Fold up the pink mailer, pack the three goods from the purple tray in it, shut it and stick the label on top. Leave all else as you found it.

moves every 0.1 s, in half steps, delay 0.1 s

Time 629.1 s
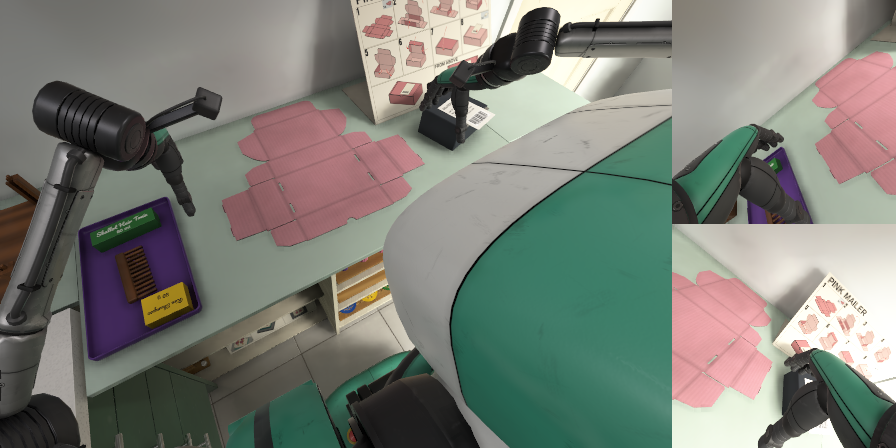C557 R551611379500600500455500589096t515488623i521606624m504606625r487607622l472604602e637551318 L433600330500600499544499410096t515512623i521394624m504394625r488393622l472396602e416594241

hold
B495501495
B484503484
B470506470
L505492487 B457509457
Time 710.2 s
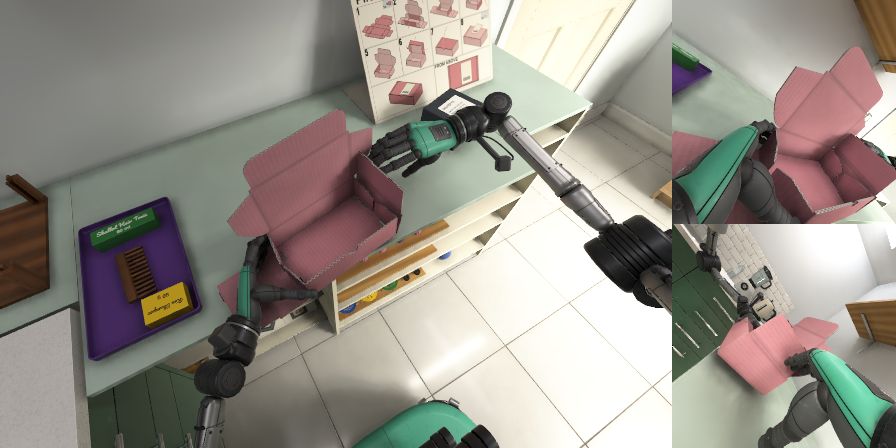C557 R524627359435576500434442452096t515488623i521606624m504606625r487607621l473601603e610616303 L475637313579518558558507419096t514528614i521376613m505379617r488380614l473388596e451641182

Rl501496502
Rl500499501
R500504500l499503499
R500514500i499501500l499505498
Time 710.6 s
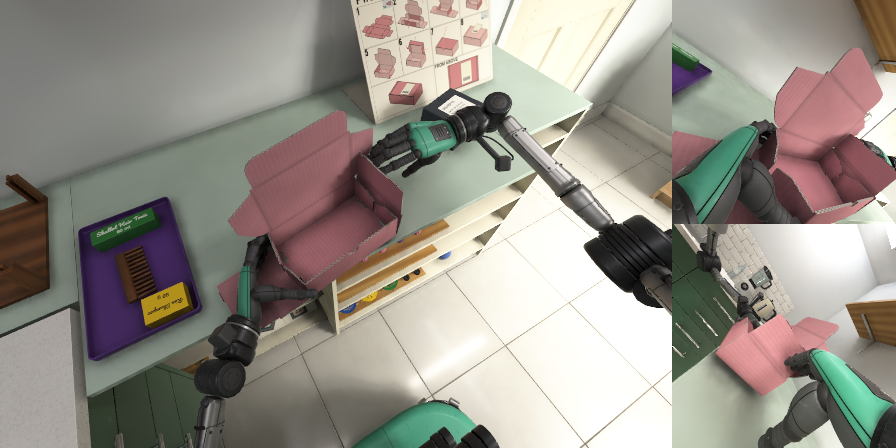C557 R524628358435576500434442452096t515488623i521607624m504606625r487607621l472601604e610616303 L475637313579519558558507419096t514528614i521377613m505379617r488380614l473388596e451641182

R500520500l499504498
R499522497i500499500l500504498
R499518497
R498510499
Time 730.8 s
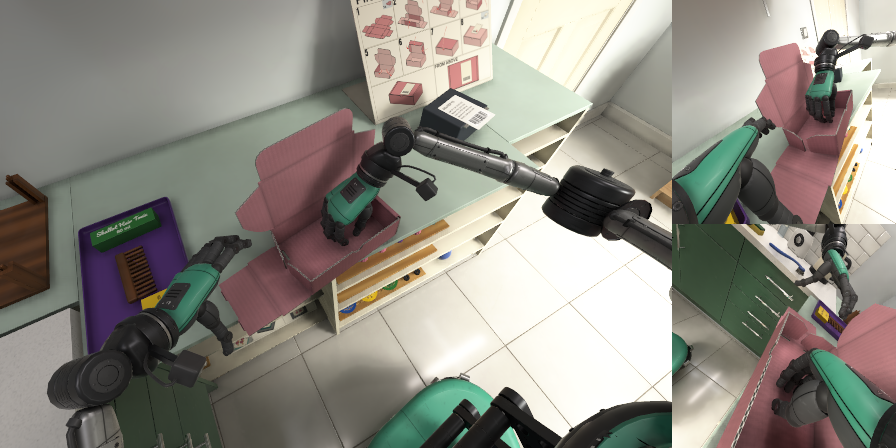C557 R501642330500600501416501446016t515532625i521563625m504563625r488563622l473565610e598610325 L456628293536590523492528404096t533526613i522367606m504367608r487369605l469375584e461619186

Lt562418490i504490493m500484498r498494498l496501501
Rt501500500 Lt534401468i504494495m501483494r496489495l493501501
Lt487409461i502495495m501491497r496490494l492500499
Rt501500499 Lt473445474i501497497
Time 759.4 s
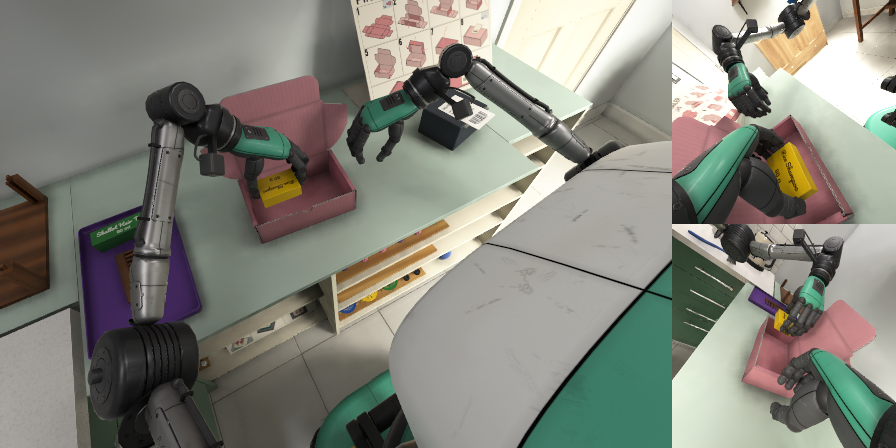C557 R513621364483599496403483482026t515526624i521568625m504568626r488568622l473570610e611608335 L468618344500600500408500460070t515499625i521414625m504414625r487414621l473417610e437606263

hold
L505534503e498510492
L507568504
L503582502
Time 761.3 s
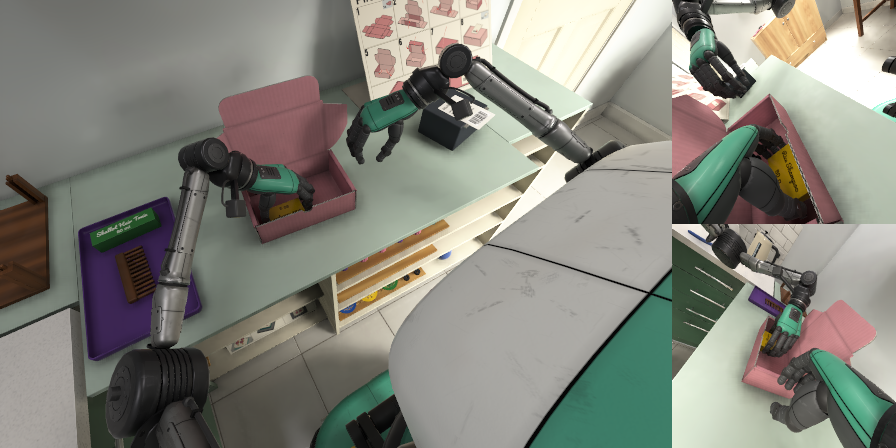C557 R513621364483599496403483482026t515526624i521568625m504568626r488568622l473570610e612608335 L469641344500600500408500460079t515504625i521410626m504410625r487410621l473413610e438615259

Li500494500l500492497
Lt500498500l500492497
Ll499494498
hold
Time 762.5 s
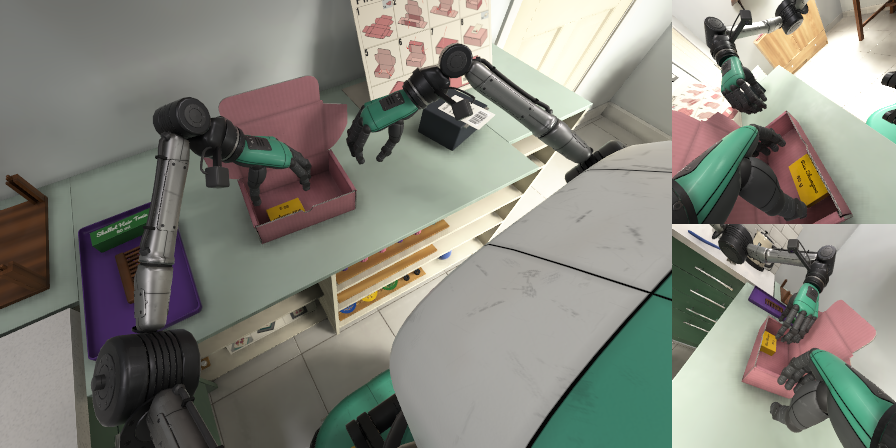C557 R513621364483598496403483482026t515526624i521568625m504568626r488568622l473570610e612608335 L466619343500600500409500460083t515502625i521404626m504404625r487404621l472403606e436606262

L412484468507450488500e444516422
L399498465510440487500
L398498467510438487500
L402498474509438489500
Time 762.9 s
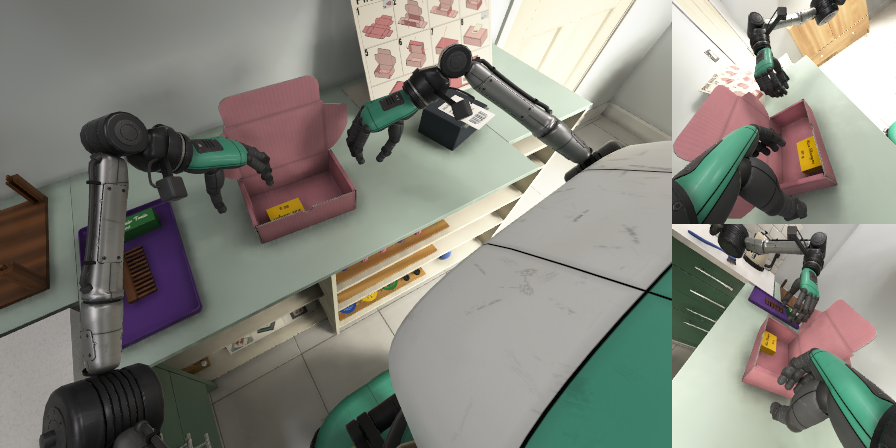C557 R513621364483598496403483482026t515526624i521568625m504568626r488568622l473570610e612608335 L448616336507600507429510430083t515502625i521404626m504404625r487404621l472403606e426610243

L404500477509438493500t500499500i500502500m500503500r500504500
L405500480507436497500t500493500i500508500m500509500r500509500l500505502
L404502482507436497500t500490500i500511500m500511500r500506500l501508503
L403506491505438499500t500491500i500504500m500505500r500506500l501508503
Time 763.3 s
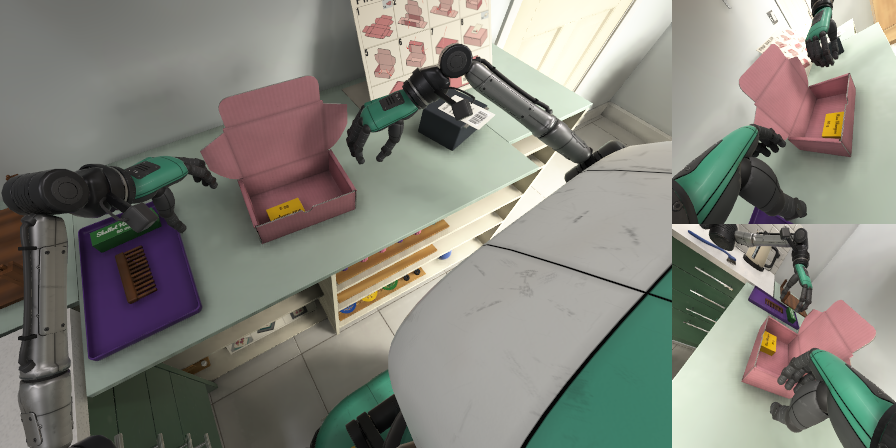C557 R513621364483598496403483482026t515526624i521568625m504568626r488568622l473570610e612608335 L424616331505598517477518404069t515496625i521412626m504412625r487411621l472408608e421611226

L400512500505438499500t500498500i500504500m500503500r500504500l500506501
L396518510504436500500t500498500l500503500
L395522516503436502500i500502500
L395524523503436502500t500501500i500501500
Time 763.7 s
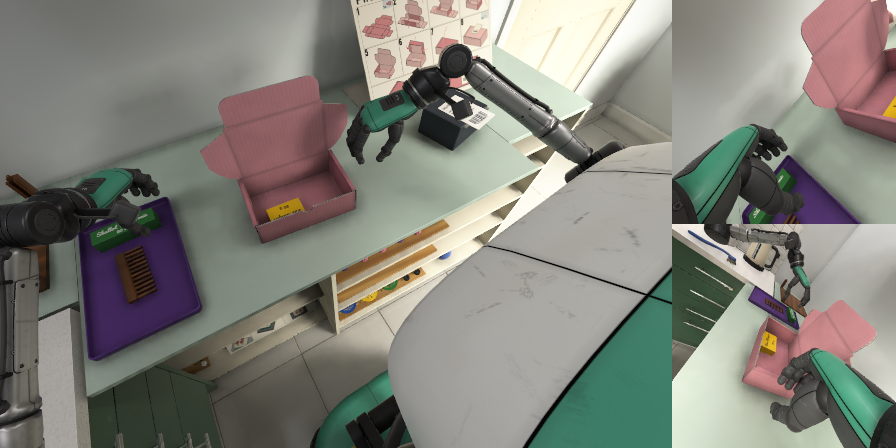C557 R513621364483598496403483482026t515526624i521568625m504568626r488568622l473570610e612608335 L401620331496598521523521405062t515492625i521415626m504415625r487414621l473413609e421611222

L402524528502440501500t500500499i500501500m500501500
L439514520501462503500t500493500i500504500m500503500
L480506507t500500499i500501500m500501500
Lt500501500i500499500m500499500
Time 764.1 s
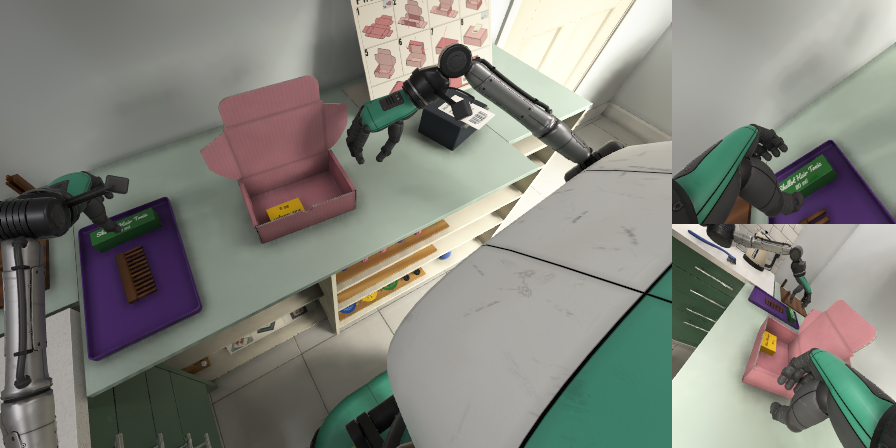C557 R513621364483599496403483482026t515526624i521568625m504568626r488568622l473570610e611608335 L387623335489598520549522416057t515489625i521418626m504417625r487415621l473413609e422611227

L503500499t500502500
Lm500499500
hold
hold
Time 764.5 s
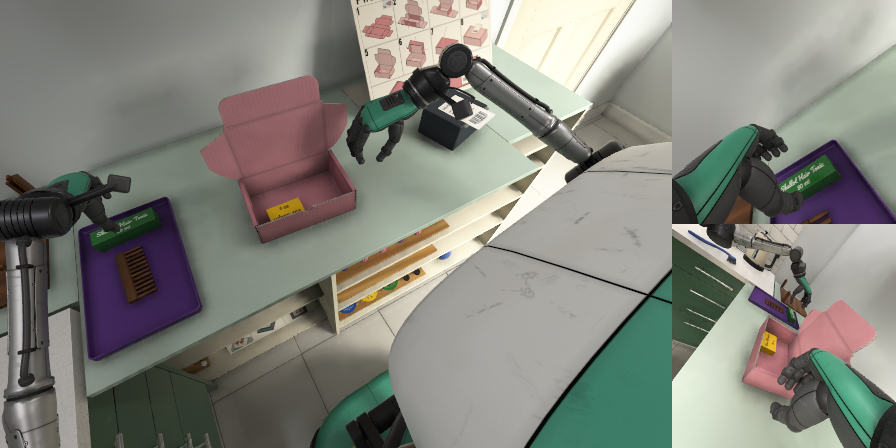C557 R513621364483599496403483482026t515526624i521568625m504568626r488568622l473570610e612608335 L387623335489597520549523416060t515491624i521416626m504416625r487415621l473413609e422611227

L502500501
hold
hold
L500500500
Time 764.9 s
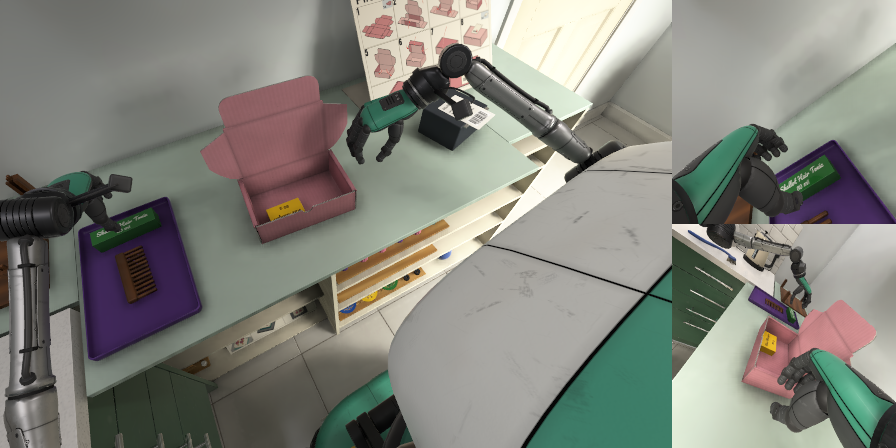C557 R513621364483599496403483482026t515526624i521568625m504568626r488568622l473570610e611608335 L387623335489597519549523416060t515491624i521416626m504416625r487415621l473413609e422611228

hold
L497516505497500498500
L492546514493498496500
L491564515491496495500
L495562509
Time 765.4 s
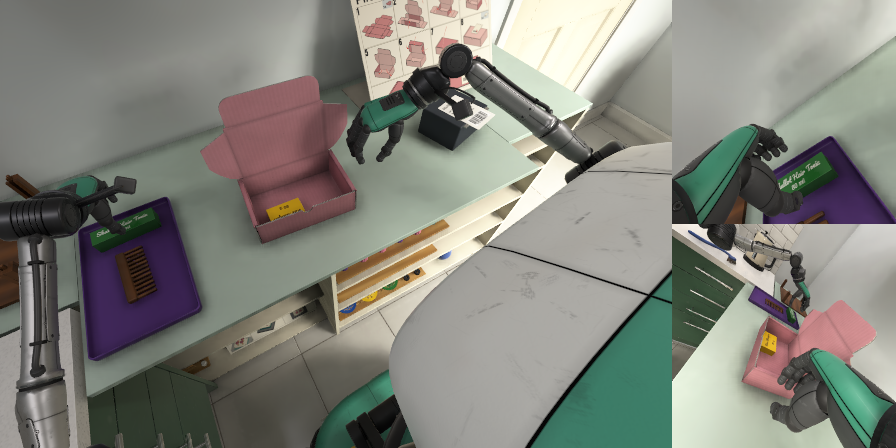C557 R513621364483599496403483482026t515526624i521568625m504568626r488568622l473570610e612608335 L386632337491598515551518415060t515491624i521416626m504416625r487415621l473413609e423613231

L499550502e504510493
L500540500e502508489
L500528500
L500514500
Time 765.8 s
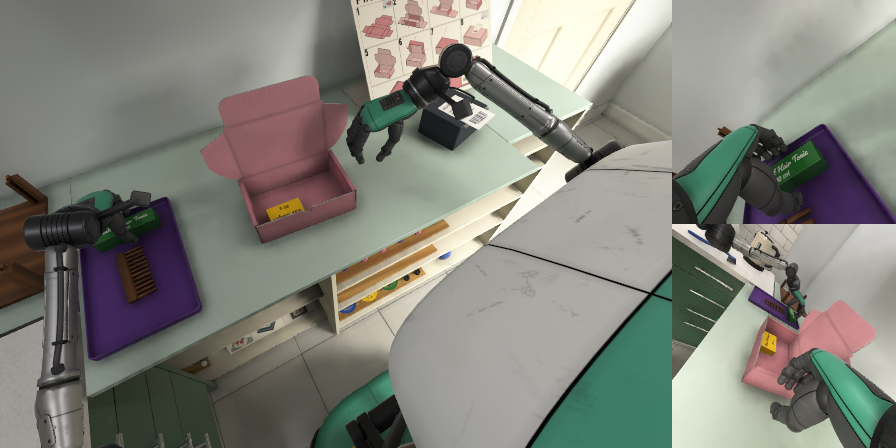C557 R513621364483599496403483482026t515526624i521568625m504568626r488568622l473570610e612608335 L385641337491599515551517416060t515491624i521416626m504416625r487415621l473413609e424615230

L500502500
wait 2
Lt500495500i500504500m500505500r500505500l500506500
hold
Lt500495500i500505500m500505500r500505500l500505500
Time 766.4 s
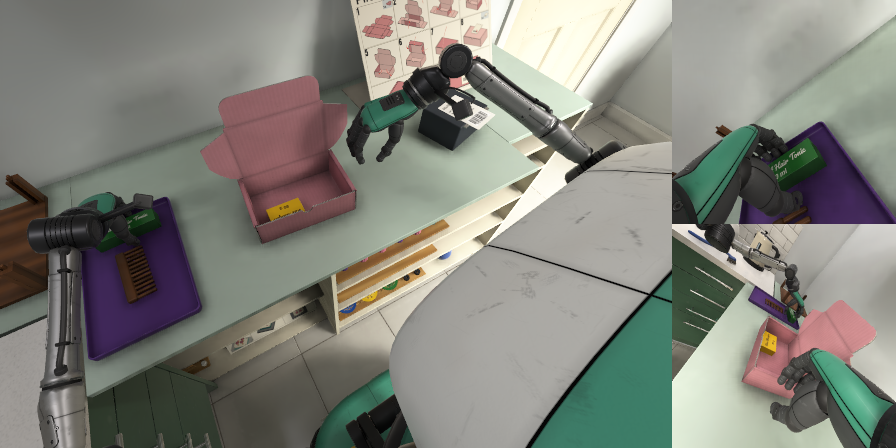C557 R513621364483598496403483482026t515526624i521568625m504568626r488568622l473570610e612608335 L385641337491599515551517416054t515488624i521419626m504419625r487418621l473418609e424615230

Lt500496500i500505500m500505500r500505500l500506500
Lt500496500i500505500m500505500r500505500l500506500
Lt500496500i500506500m500505500r500505500l500505500
Lt500496500i500506500m500505500r500505500l500505500
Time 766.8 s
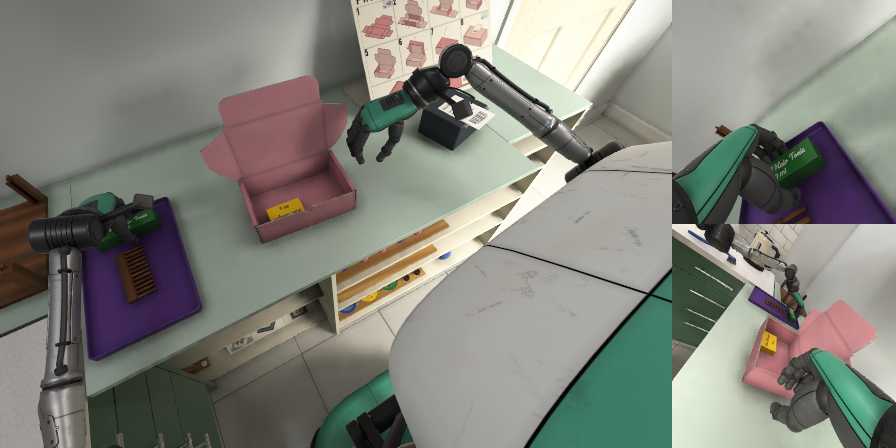C557 R513621364483598496403483482026t515526624i521568625m504568626r488568622l473570610e612608335 L385641337491599515551517416043t515484624i521426626m504426625r487425621l473426609e424615230

Lt500496500i500506500m500505500r500505500l500505500
Lt500495500i500506500m500505500r500505500l500505500
Lt500495500i500506500m500505500r500505500l500505500
Lt499500500i500501500m500505500r500505500l500500501
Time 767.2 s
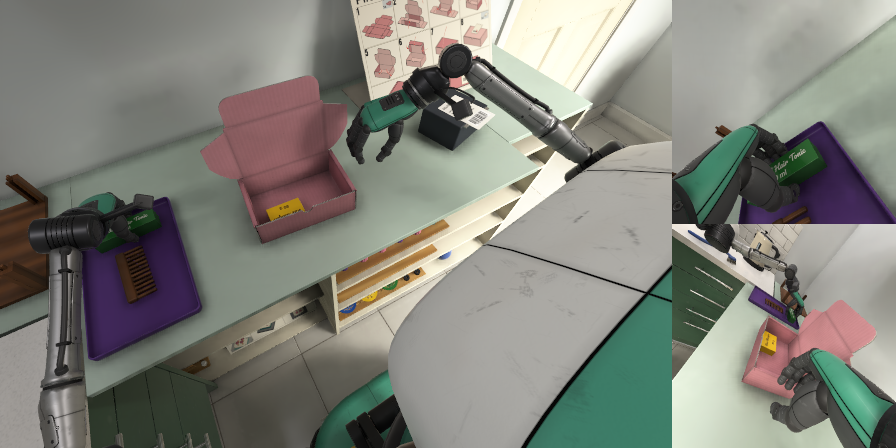C557 R513621364483599496403483482026t515526624i521568625m504568626r488568622l473570610e612608335 L385641337491599515551517416034t515481625i521432626m504432626r487431621l472431609e424615230

Lt500496499i500503499m500500499r500507500l501500500
Lt501489498i500506498m500501499r500501500l500501500
Lt501481497i500509498m500502499r501502500
Lt501480496m500504499
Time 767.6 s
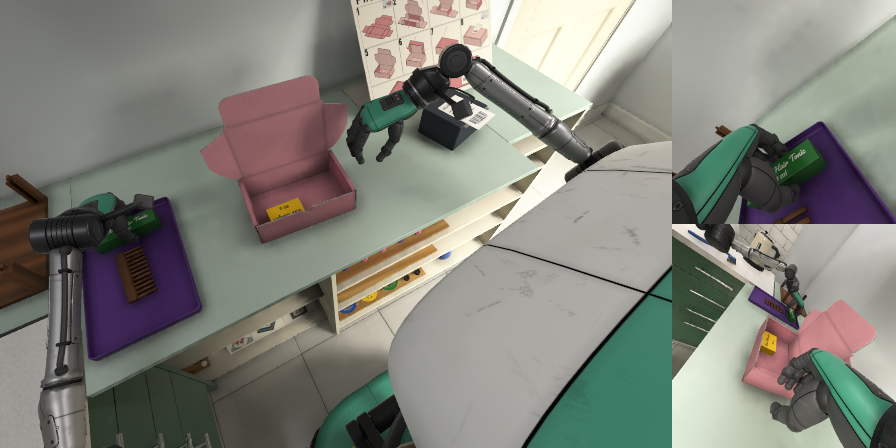C557 R513621364483599496403483482026t515526624i521568625m504568626r488568622l473570610e612608335 L385641337491599515551517416033t515480624i521433625m504432625r487432622l472431609e424615230

Li499510498m500505499r500503499l500501500
Li499511497r500504499l500502500
hold
hold
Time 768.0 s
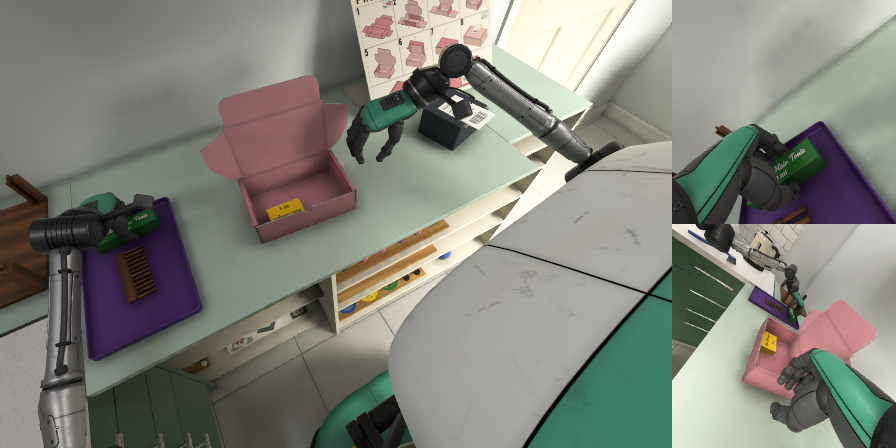C557 R513621364483599496403483482026t515526624i521568625m504568626r488568622l473570610e612608335 L385641337491599515551517416032t516479624i521433626m504433625r487433622l472432610e424615230

hold
hold
L500498500
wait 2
L499470497t500482496l501502500
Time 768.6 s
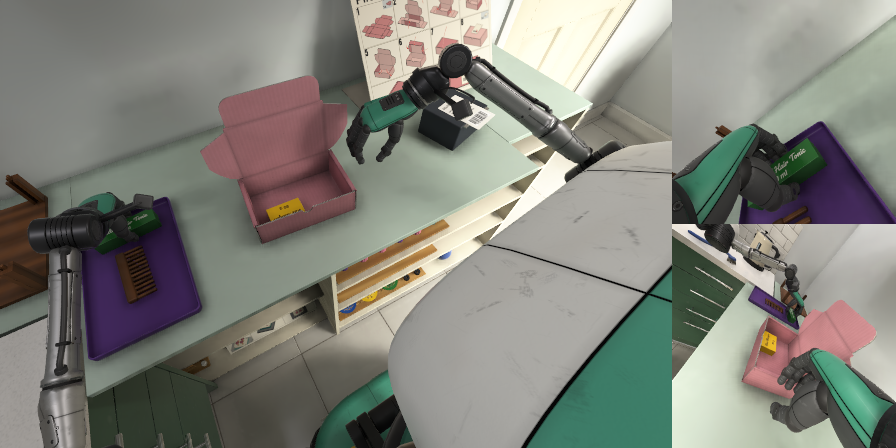C557 R513621364483599496403483482026t515526624i521568625m504568626r488568622l473570610e612608335 L385641337491599515551517416032t516479625i521433626m504433625r487433622l472432610e424615230

L502438497
L515408495500502500500
L535398488500504500500
L563418468500504500500
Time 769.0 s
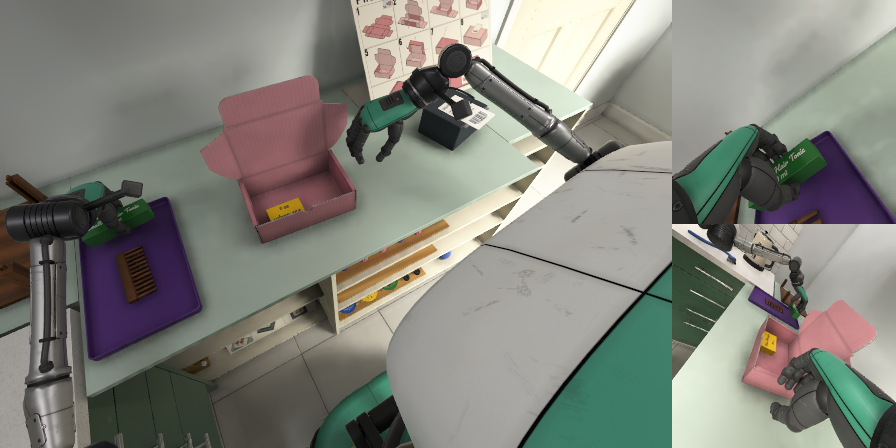C557 R513621364483599496403483482026t515526624i521568625m504568626r488568622l473570610e612608335 L388627336491599515550517415032t516479625i521433626m504433625r487433622l473433610e422610231

L594448452500506500500
L614472454500506500500t498482496
L621484470498506499500e496500479
L622494498499508497500
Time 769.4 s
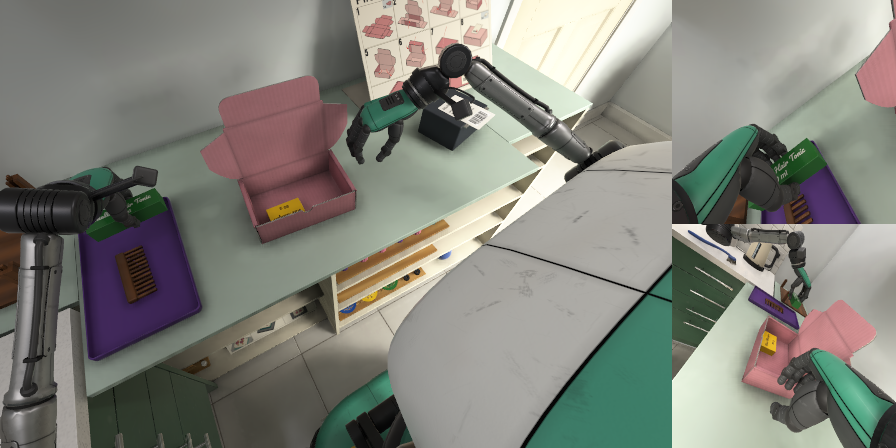C557 R513621364483599496403483482026t515526624i521568625m504568626r488568622l473570610e612608335 L412616328491598516546518413032t516480625i521433625m504433625r487434622l473433610e421610223

L623500525499508497500
L624502539498506499500
L625502544498504499500
L623502548498504499500
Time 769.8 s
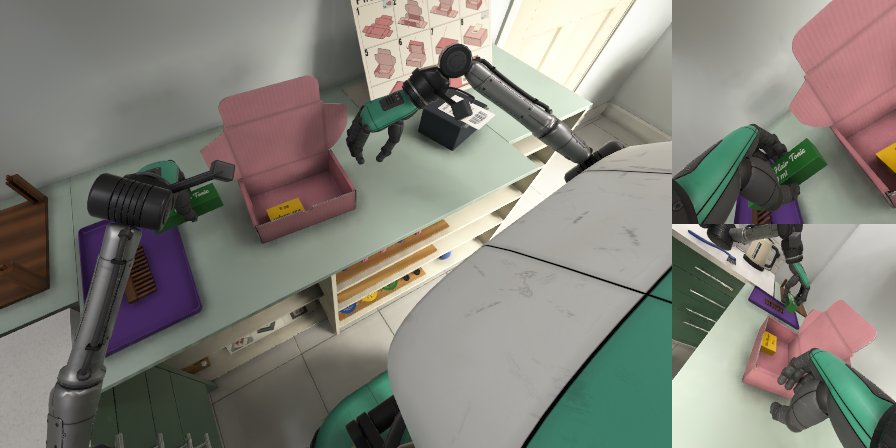C557 R513621364483599496403483482026t515526624i521568625m504568626r488568622l473570610e611608335 L438616336493598516542517411032t516480625i521433625m504433625r487433622l473433610e425613237

L620502549500506500500
L616504551
L614506554500502500500e554496581
L614506559500502500500e561490581
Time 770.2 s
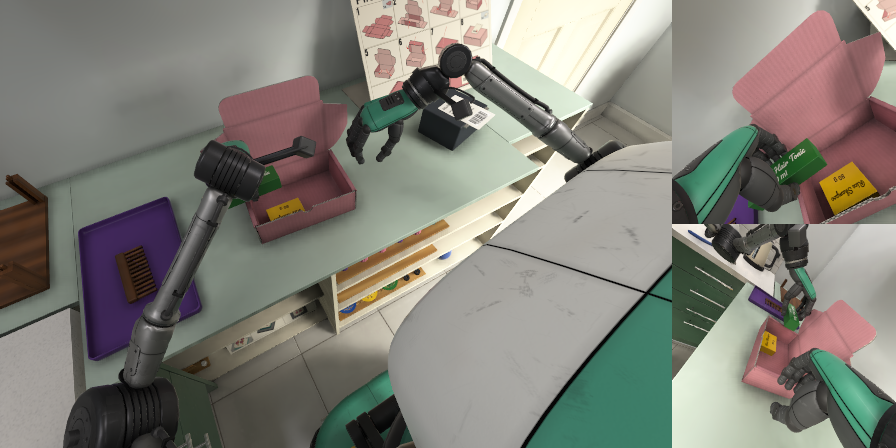C557 R513621364483599496403483482026t515526624i521568625m504568626r488568622l473570610e611608335 L461617347493599516540517410032t516480625i521433625m504433625r487433622l473433610e435614256

L605504558e564490573
L566502535
L522500511
hold
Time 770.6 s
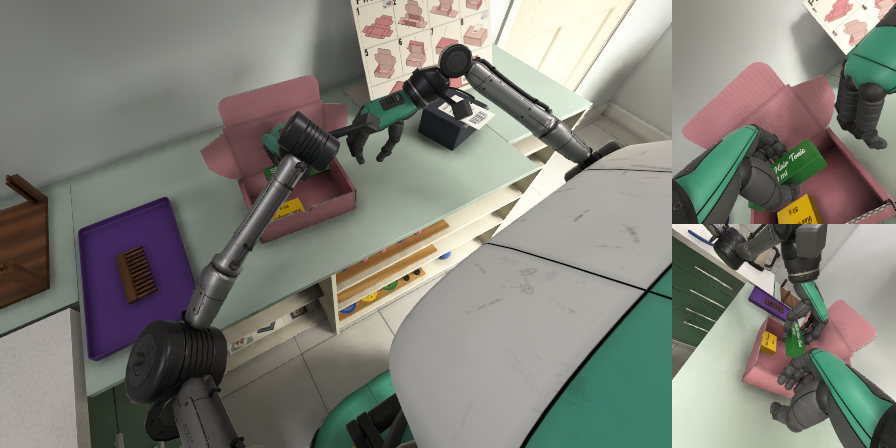C557 R513621364483598496403483482026t515526624i521568625m504568626r488568622l473570610e611608335 L478618357493599515539517410032t516480625i521433625m504433625r487433622l473433610e444613267

hold
hold
Lt497481496i500509498
L501512505510504503500
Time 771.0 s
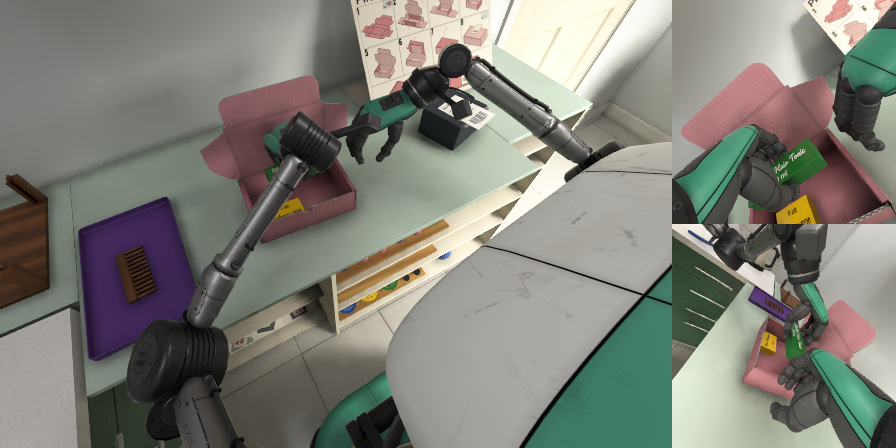C557 R513621364483599496403483482026t515526624i521568625m504568626r488568622l473570610e611608335 L478618357493598516539517410032t516480625i521433625m504433625r487433622l473433610e444613266

L505536515525508508500
L507556516525508508500
L502562513513504505500
L499560509
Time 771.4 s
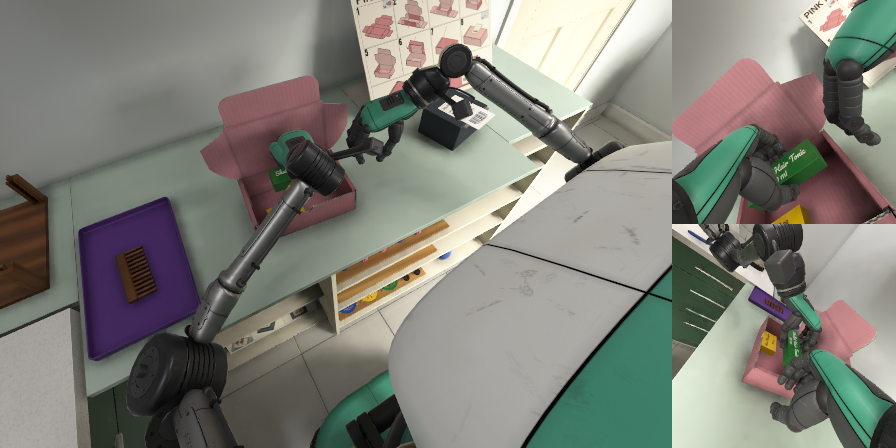C557 R513621364483599496403483482026t515526624i521568625m504568626r488568622l473570610e612608335 L478629361489595530534532411032t515480625i521433626m504433625r487433622l473433610e443620261

L500556504
L500546500e497514486
L498534499
L500518500
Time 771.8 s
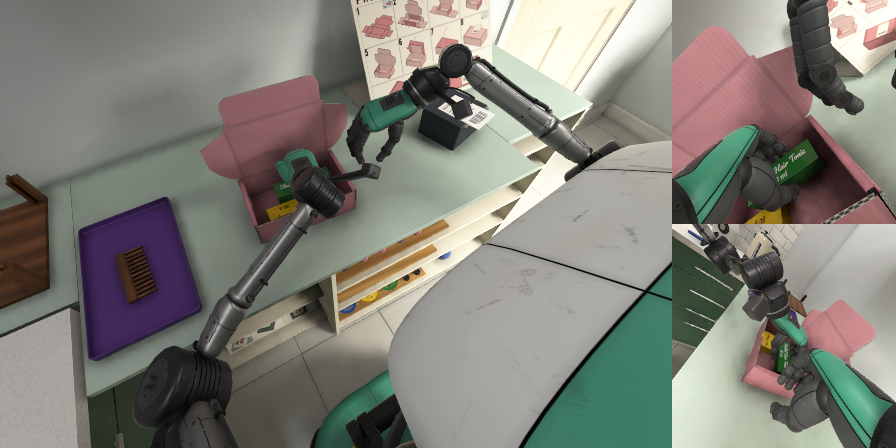C557 R513621364483598496403483482026t515526624i521568625m504568626r488568622l473570610e611608335 L478639361488595530534532411032t515480625i521433626m504433625r487433622l473433610e443623258

hold
L501500498
hold
hold
L500500500t499490498i500504499m500502499r500502499l500501500
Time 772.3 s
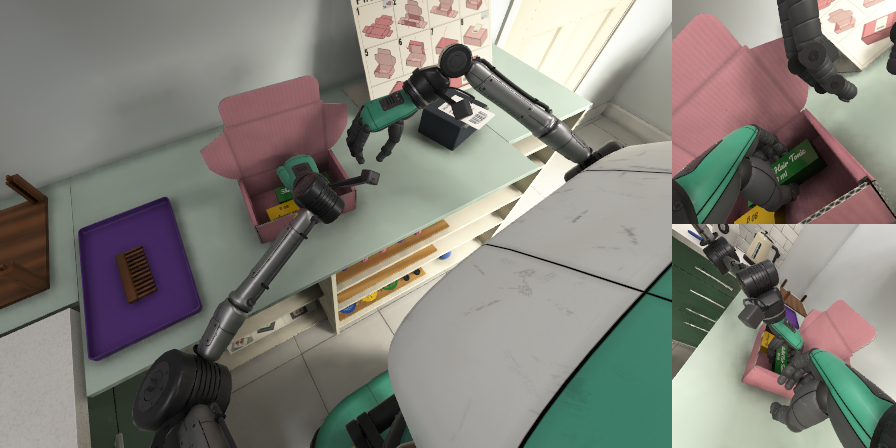C557 R513621364483599496403483482026t515526624i521568625m504568626r488568622l473570610e611608335 L478640361488595530534532412032t515480625i521433626m504433625r487433622l473433610e443624258

Lt500501500i500501500m500501500r500501500l500501500
Li500499500m500499500r500499500l500499500
Lt500501500i500498500m500498500r500498500l500498500
Lt500501500i500497500m500497500r500497500l500497500
Lt500502500i500497500m500497500r500497500l500496500
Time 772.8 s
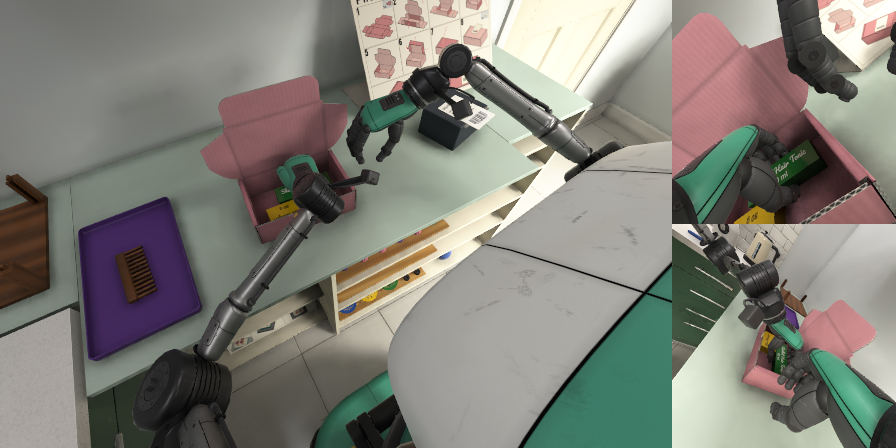C557 R513621364483599496403483482026t515526624i521568625m504568626r488568622l473570610e611608335 L478640361488595530534532412036t515482625i521431626m504431625r487432622l473432610e443624258

Lt500505500i500493500m500493500r500492500l500490500
hold
Lt500504499
hold
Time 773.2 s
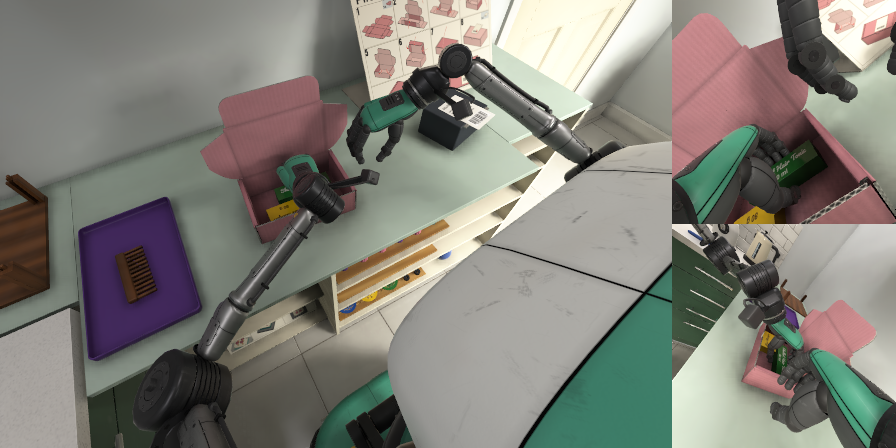C557 R513621364483599496403483482026t515526624i521568625m504568626r488568622l473570610e611608335 L478640361489595530534532412046t515485624i521424626m504425625r487423622l473422610e443624258

Lm500498500
Lt500501500
hold
Lt500500501m501498500
Lt500499500
L500488500t500499500
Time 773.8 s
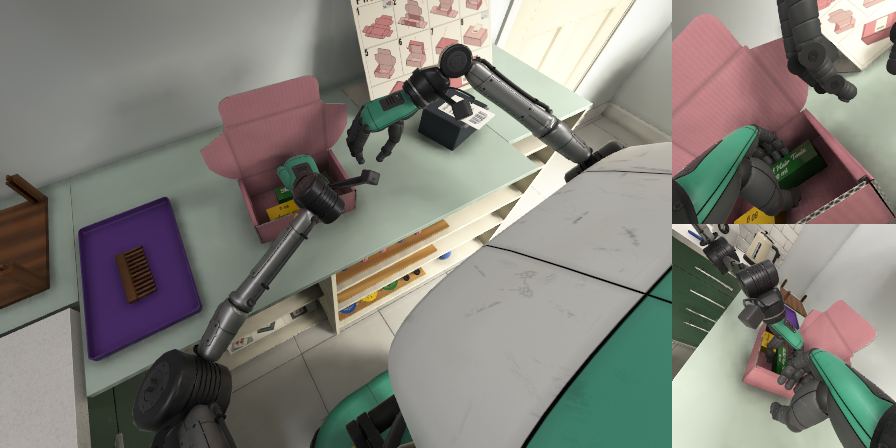C557 R513621364483598496403483482026t515526624i521568625m504568626r488568622l473570610e611608335 L478640361488595530534532412047t515485624i521424626m505423625r487423622l473421610e443624258

L500468500t500499500m500499500
L502444497t500498500m499500500
L504426489t500498500
L497418477m500501500e488468509
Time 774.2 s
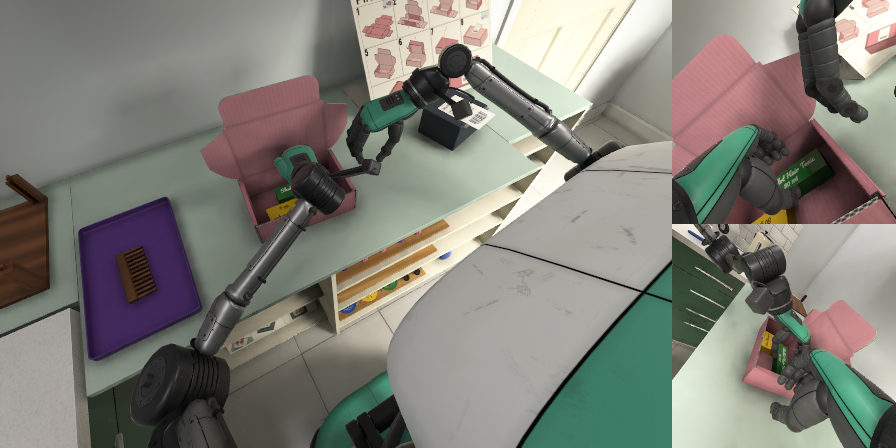C557 R513621364483598496403483482026t515526624i521568625m504568626r488568622l473570610e611608335 L479627360489595530534532412045t515484624i521424626m504423625r487423622l473421610e443620260

L483416466e476466497
L454440456498512499500t500505500i500494499m500495500r500494500l500494499
L420478447494532499500t500511500i500488499m500489500r500488500l500488499
L398502444489548498500t500513500i500487500m500487500r500487500l500488499
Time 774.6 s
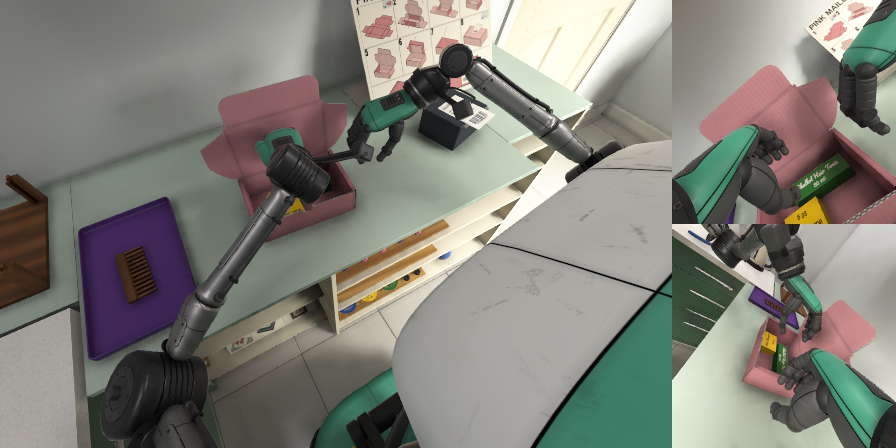C557 R513621364483598496403483482026t515526624i521568625m504568626r488568622l473570610e612608335 L470617351492595529524530408056t515488624i521418625m504418625r487417622l472414609e434616252

L392508442489552498500l500494499
L395508442488552500500l500498499
L395508442488552500500
L396506445490552501500
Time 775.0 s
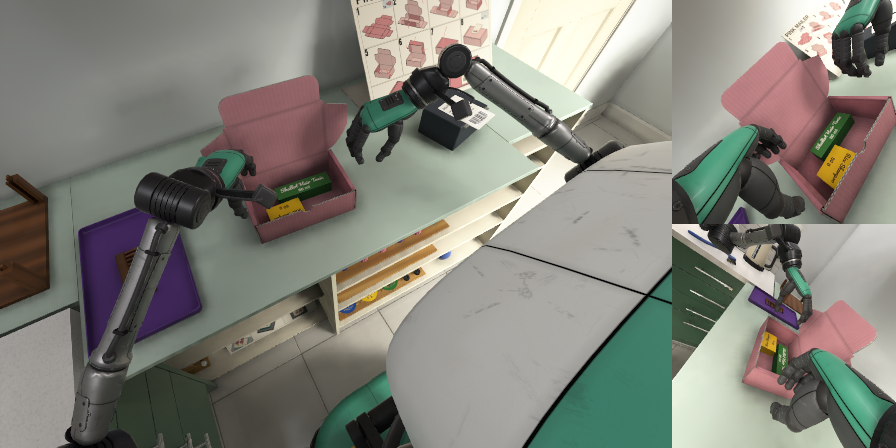C557 R513621364483598496403483482026t515526624i521568625m504568626r488568622l473570610e612608335 L448619337503598522487522403073t515497624i521409626m504410625r487409622l473410609e423612229

L393506445490550501500
L394510444489550503500
L394510444491552504500
L396510445490552505500
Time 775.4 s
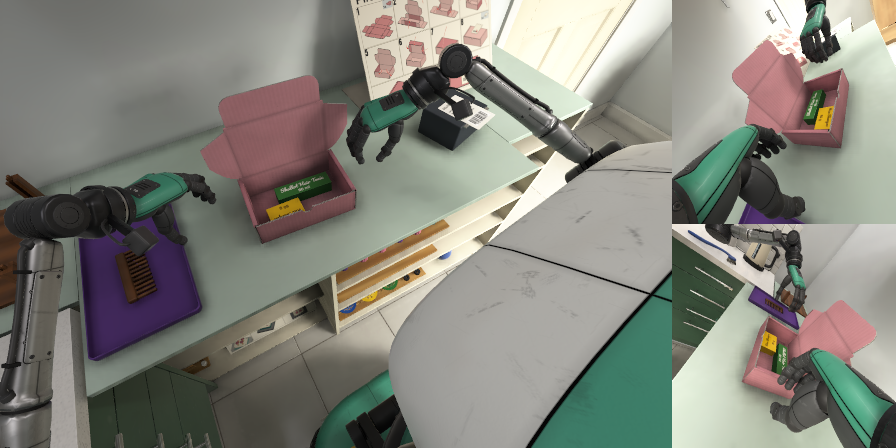C557 R513621364483598496403483482026t515526624i521568625m504568626r488568622l473570610e612608335 L426621324507599513451515414073t515497624i521409626m504409625r487409622l473411609e420608223

L398510444491552507500
L398510444490552508500
L397510443490552508500
L422508455493540508500
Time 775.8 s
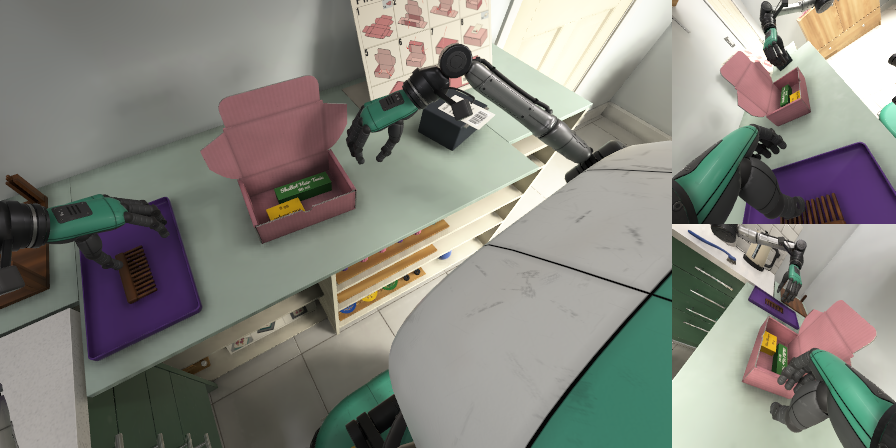C557 R513621364483599496403483482026t515526624i521568625m504568626r488568622l473570610e612608335 L401622309506600504419507442073t515497624i521409626m504409625r487409622l473411609e420603230

L464506478495520504500
L491502495
hold
hold
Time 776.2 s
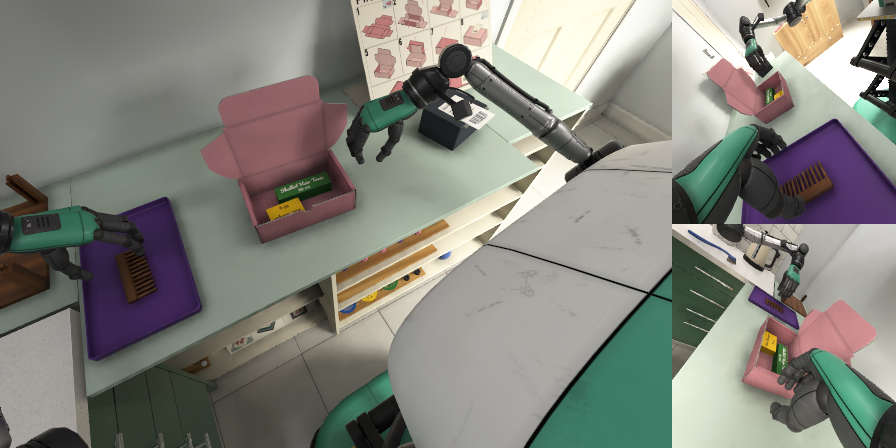C557 R513621364483599496403483482026t515526624i521568625m504568626r488568622l473570610e612608335 L399623308505600503416506446073t515497624i521409626m504409625r487409622l473411609e420601233

L488536509497500505500
L478568517495502509500
L484572516496502507500
L493558508
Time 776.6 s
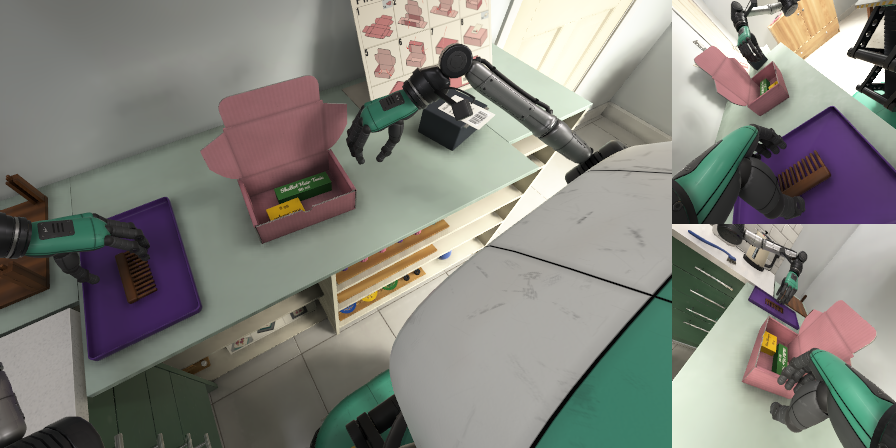C557 R513621364483599496403483482026t515526624i521568625m504568626r488568622l473570610e612608335 L395636310501600500415500447073t515497624i521409626m504409625r487409622l473411609e421602237

L500550500
L501540498
L500522500
hold
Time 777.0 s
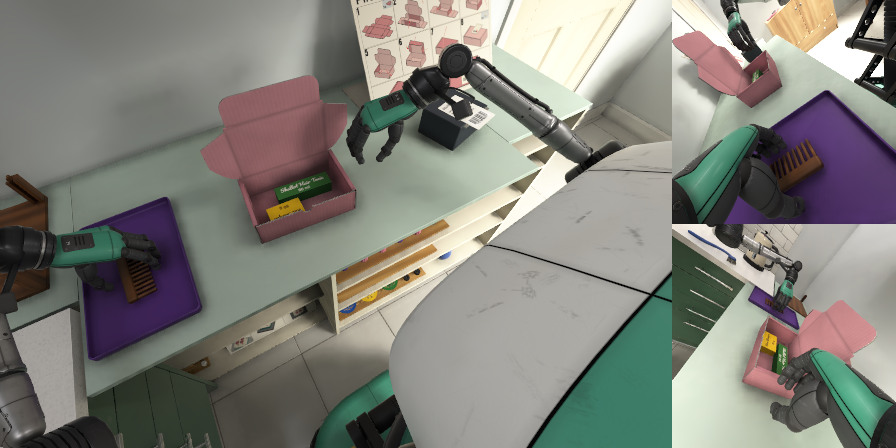C557 R513621364483599496403483482026t515526624i521568625m504568626r488568622l473570610e612608335 L395642310501600500415500447073t515497624i521409626m504409625r487409622l473411609e422606236

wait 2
Lt500494500i500504500m500505500r500504500l499503500
Ll499503500
Lt500494500i500504500m500505500r500504500l499502500
Lt500495500i500504500m500505500r500504500l499498499
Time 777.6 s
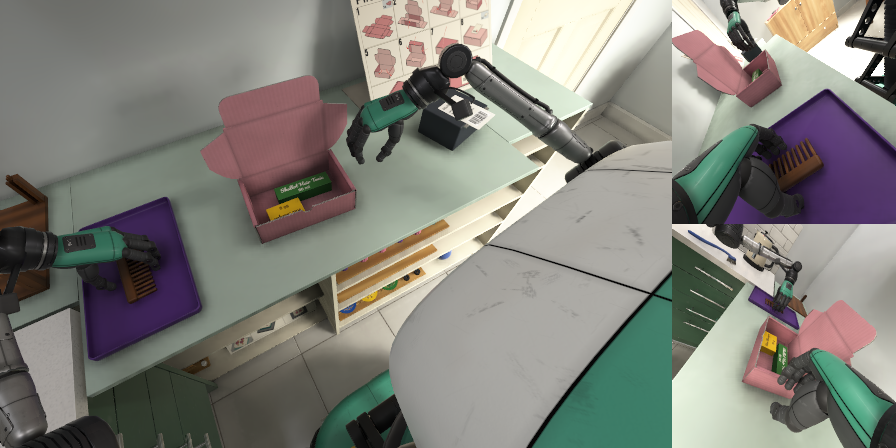C557 R513621364483599496403483482026t515526624i521568625m504568626r488568622l473570610e612608335 L396642310501600500415500447064t515492624i521413626m504413625r487412622l473417611e422606236

Lt500495500i500504500m500505500r500504500l499497498
Lt500495500i500505500m500505500r500505500l499495498
Lt500495500i500505500m500505500r500505500l499492498
Lt500495500i500505500m500505500r500505500
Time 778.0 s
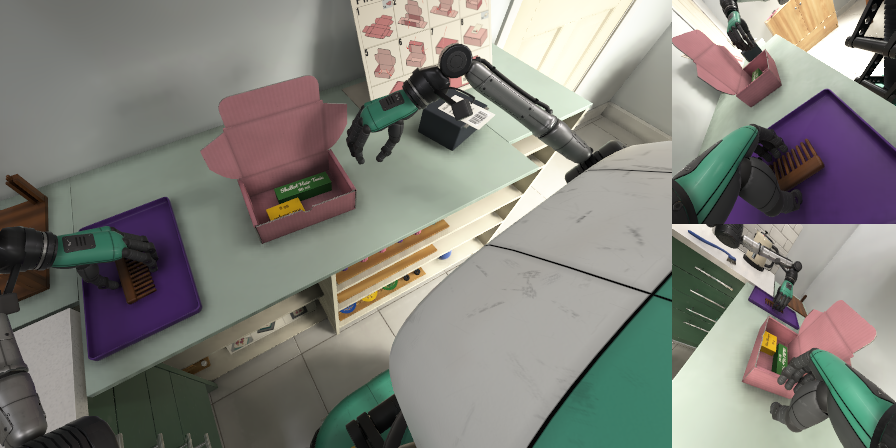C557 R513621364483599496403483482026t515526624i521568625m504568626r488568622l473570610e612608335 L395642310500600500415500447053t515487624i521419626m504420625r487419622l473415610e422605236

Lt500496500i500505500m500505500r500505500
Lt500501500i500505500m499500500r500505500
Li500505500m500499500r500506500
Lt500495500i500502500m500501500
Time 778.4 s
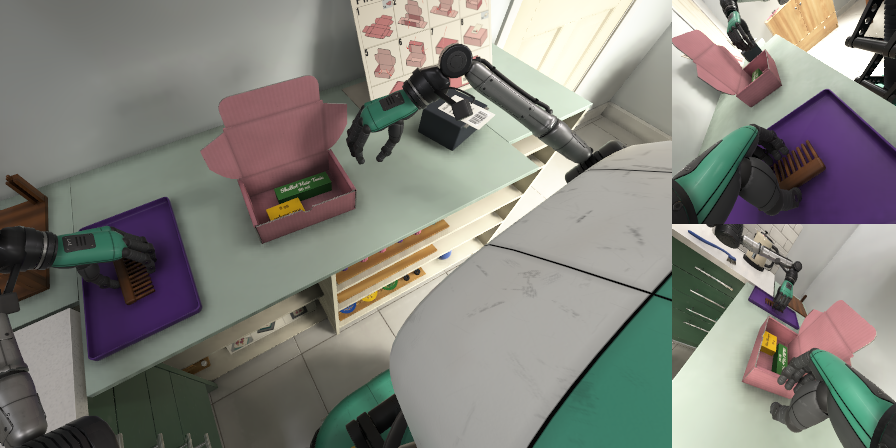C557 R513621364483598496403483482026t515526624i521568625m504568626r488568622l473570610e612608335 L396642310500600500415500447050t515487624i521422626m504422625r487424622l472410609e422605236

Lt501487499i500504499m500504499
Lt501480498i500507499m500505499r500502499
Lt501481497i500508499r501503499
Li500509499m500506499
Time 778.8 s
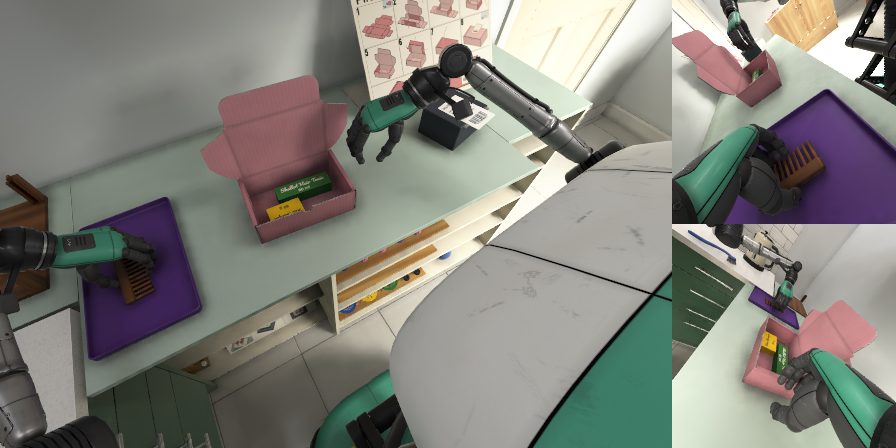C557 R513621364483598496403483482026t515526624i521568625m504568626r488568622l473570610e612608335 L395642310500600500415500447047t516485625i521423625m504423625r487426622l472410609e422605236

hold
Lt500483497i499510498
hold
L500488500
L500462500e494480499
